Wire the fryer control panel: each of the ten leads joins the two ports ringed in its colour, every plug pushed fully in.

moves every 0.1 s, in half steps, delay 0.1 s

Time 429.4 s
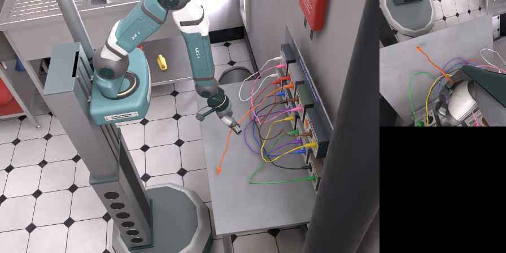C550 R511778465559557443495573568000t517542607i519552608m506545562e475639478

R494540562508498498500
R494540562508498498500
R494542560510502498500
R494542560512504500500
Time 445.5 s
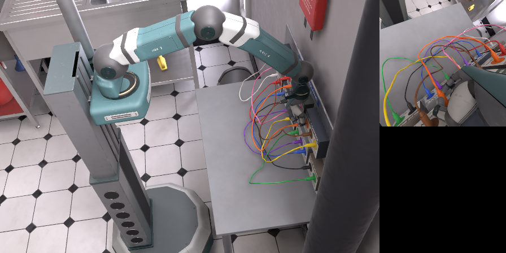C550 R565779469523579443478562576002t518534606i519557608m507545564e492666481

R502498500498484480500i500496498m500500501
R500498500496482478500t500505498i500495497
R500500502496482478500t500506498m500500499
R500500502494480478500t500505498
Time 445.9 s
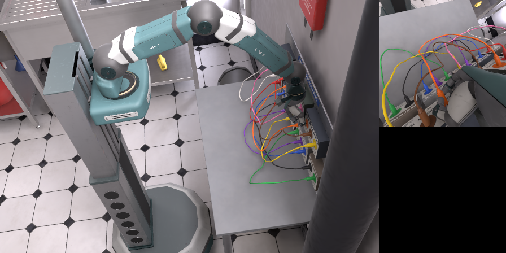C550 R565779469538574445478565572002t519534606i518557607m507545564e489661481

R500500500494480478500
R500500500492480480500
R500500500492478480500
R500500500490478480500t499504498i501496498
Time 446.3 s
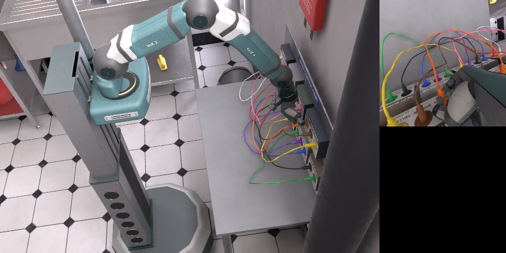C550 R566778469558564449479572566002t519534607i519557607m507545563e487656481

R500500500490480484500
R500500502494488490500m500500501
hold
Rt499505498
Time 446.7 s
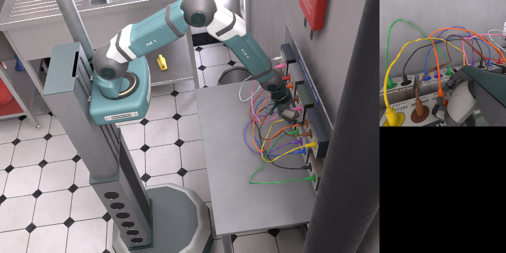C550 R566778470571553454480579558003t519533607i519557607m507545563e486654481

Rt499506497i501495498
Rt499507497m500500499
Rt499508496i501494497
Rt499509496i501493497
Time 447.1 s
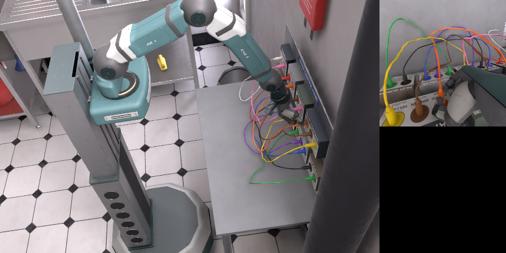C550 R566778470572552454480579558003t519533607i519557607m507545564e486654481

Rt500513493i502489494m500500501
R506502500500500502500t501522487i504482488
R510502500500500504500t502528480i504476481
R514500500
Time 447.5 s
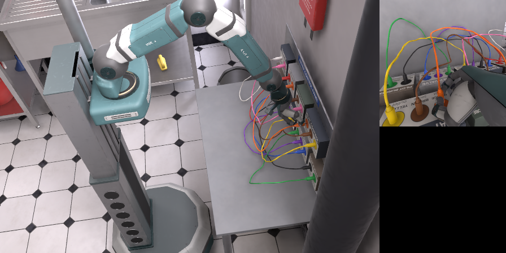C550 R567778470572553454479579558002t520533607i521557607m507545564e486654481

R518498500500498502500t502529479m500500499
R516498500t502529478
R520498500
R520500500500500502500
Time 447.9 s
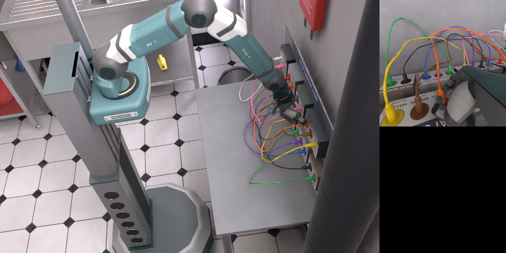C550 R568778470571554455478579558001t521535607i519557608m507545563e487655481

R520498500
R518496498t498526480i506475480
hold
hold
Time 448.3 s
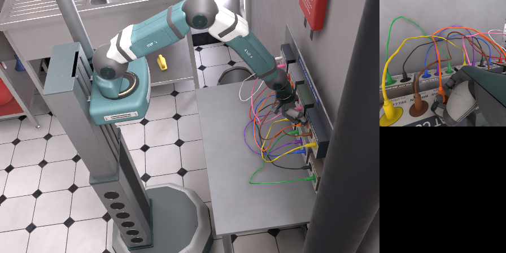C550 R570778470571555455476578558000t523536606i518558608m507545563e487657481

hold
R512496498
R516496498500500500500
R518496498
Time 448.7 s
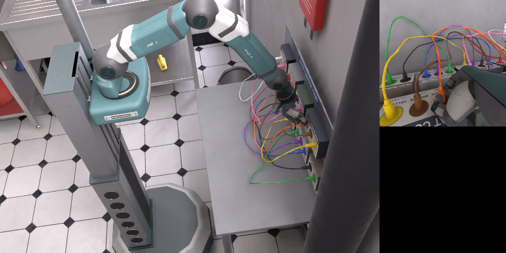C550 R570778470571555455476578558000t523536606i518558608m507545563e487657481

hold
R518496498500500498500
hold
hold
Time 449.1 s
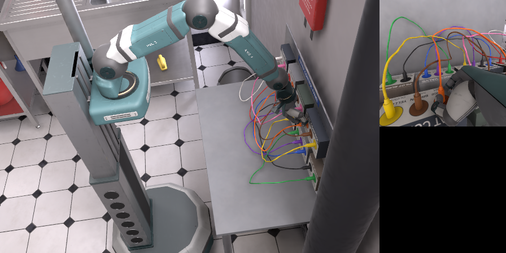C550 R570778470571555455476578557000t523537606i518558608m507545563e488657481

R514498498t498519487i504481487
R508498500t499506497i501493497
R504498500500500500500t500499500i500501500
R500500500t500496500i500503500
Rt500494500i500505500m500500501
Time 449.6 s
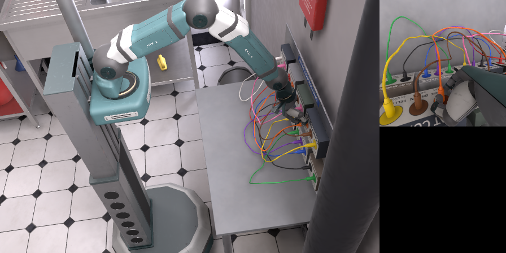C550 R570778470571554455476579557001t524536606i518559608m507545563e487656481

R496500500t497493501i499506499m500499505
R472490506t495496500i499504499m500498507
R446476512t495499500i499501500m500499507
R432460506504510498500m500500506
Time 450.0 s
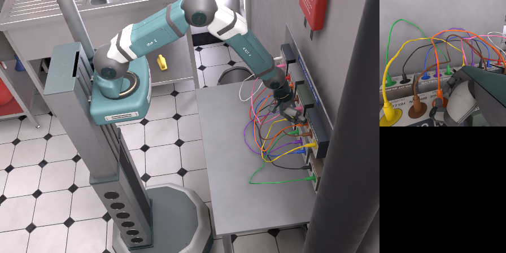C550 R566776471571555455476578557010t520529606i518565607m507543569e486654482

R426452492510524496500t498494500i499506500
R430462472514536494500t497484505i498518506
R438476454518546494500t496481511i498520511
R442490444518550492500t497486509
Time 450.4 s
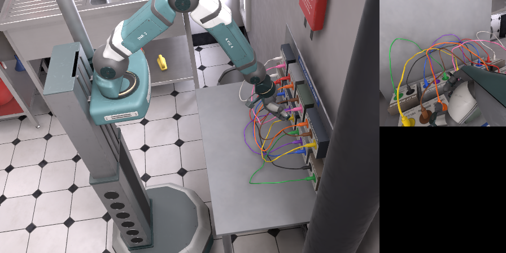C550 R549767466561557445495572569031t516516612i515581615m507543574e476639480

R440500440518550492500t498493505
R440508438518548492500
R442510436518548492500
R440512436518548490500t501500500
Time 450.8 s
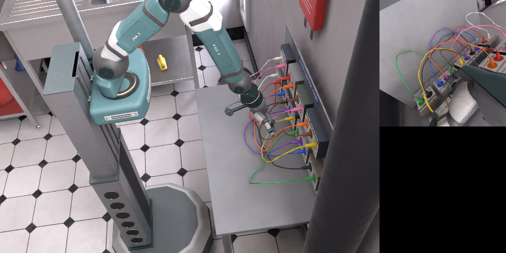C550 R535768453542562433527562574041t514509617i515586619m507543574e472636473

R440512438516548490500
R442512438516548490500
R442514438516550490500
R442514438516550488500
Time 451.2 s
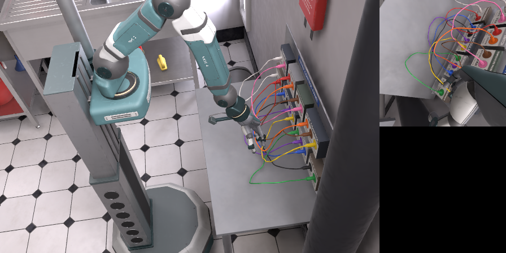C550 R521772440521568430558549565041t515509617i515586619m507543574e470636465

R446514440514546488500
R454512448512538490500
R464510460510530492500
R480506478506516496500
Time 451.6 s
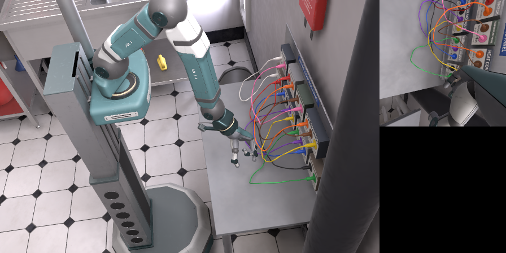C550 R512774430507573432577539550041t515509617i515586619m507543574e468637459

R492502492
R498500498500500500500
hold
hold
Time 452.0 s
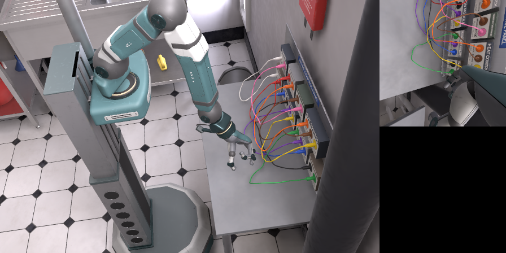C550 R510775429505574433580537547041t515509617i515586619m507543574e468637457

hold
hold
hold
hold
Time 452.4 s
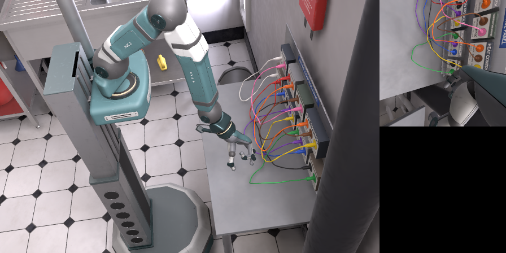C550 R510775429505574433580537547041t515509617i515586619m507543574e468637457

hold
hold
hold
hold
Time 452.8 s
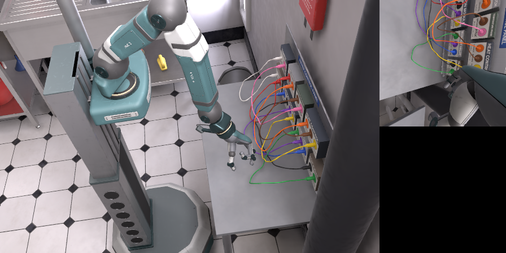C550 R510775429505574433580537547041t515509617i515586619m507543574e468637457

done
